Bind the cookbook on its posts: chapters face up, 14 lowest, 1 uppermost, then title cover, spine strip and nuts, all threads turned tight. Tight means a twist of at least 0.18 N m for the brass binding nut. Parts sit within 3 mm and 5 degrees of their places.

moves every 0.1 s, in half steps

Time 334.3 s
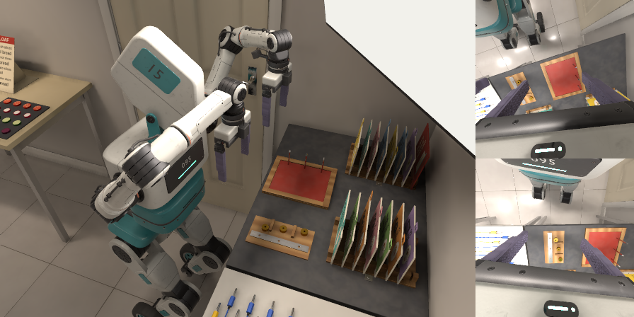C541 R497688454500600500548500587128e450634397 L532679510500600500548500588128e494637570

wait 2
R500502500 L500502500
Re503490496 Le503492505
Re504482494 Le504486507
Re503480492 Le504484509
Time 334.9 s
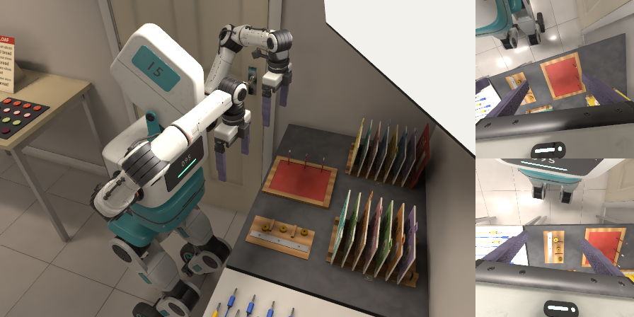C541 R497688454500600500548500588128e450632397 L532679510500600500548500588128e494635571

Re505480491 Le504482509
Re505476491 Le505478511
Re505472493 Le505476511
Re507470492 L500502500e506476513
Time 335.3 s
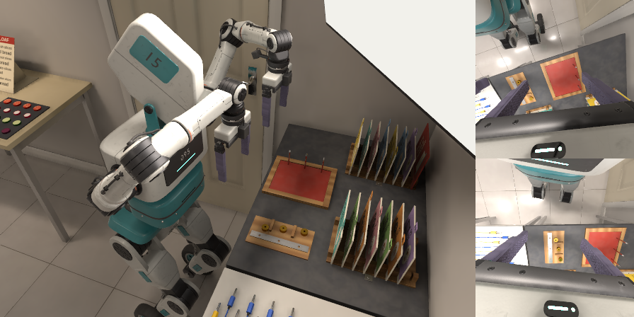C541 R497688454500600500549500587128e451627395 L532679510500600500548500588128e495630573

Re507470492 Le508474512
Re507470492 Le508474512
Re508470494 Le507474510
Re508470494 Le507474510
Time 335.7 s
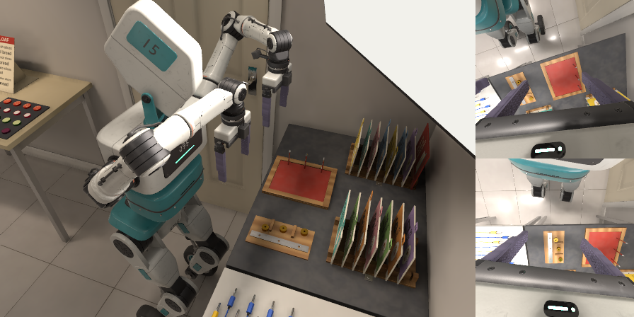C541 R497688454500600500548500587128e453620393 L532679510500600500548500588128e497625575

Re508470494 Le507472510
Re509470496 Le509472509
Re509470496 L500500500e509472509
Re510472497 Le508474507
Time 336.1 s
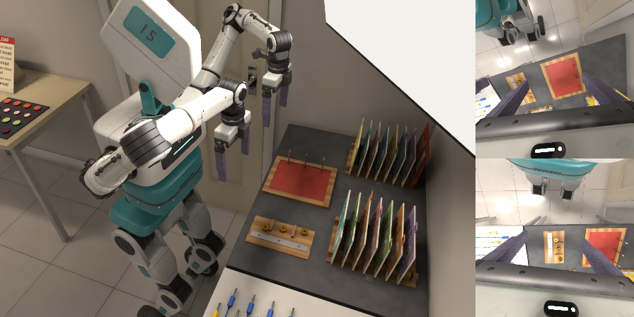C541 R497688454500600500548500587128e455614392 L532679510500600500548500588128e499618577

Re508476498 Le507478505
R500498500e506480499 L500498500e504482504
Re504484500 Le504486503
hold
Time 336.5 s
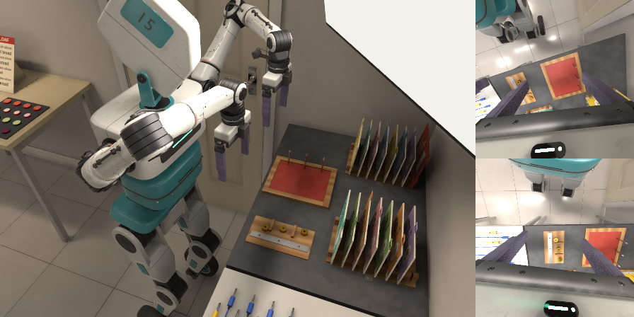C541 R497688454500600500548500587128e456609392 L532679510500600500548500588128e500614578

Re502494499 Le501494502
hold
hold
hold
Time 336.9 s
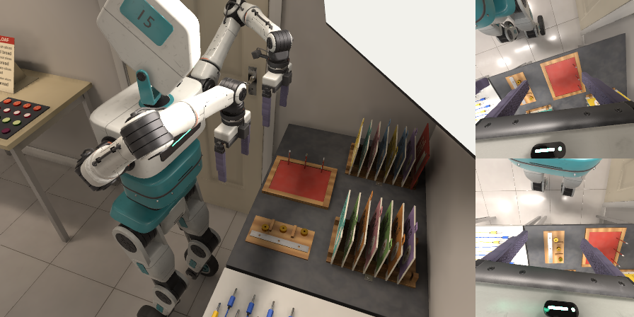C541 R497688454500600500548500587128e457608392 L532679510500600500548500588128e500613578

hold
R502494495510500502470 L480530505499508507500
R503488487518500505460 L459564511496516515500
R505484479526500507460 L446582513495520521500
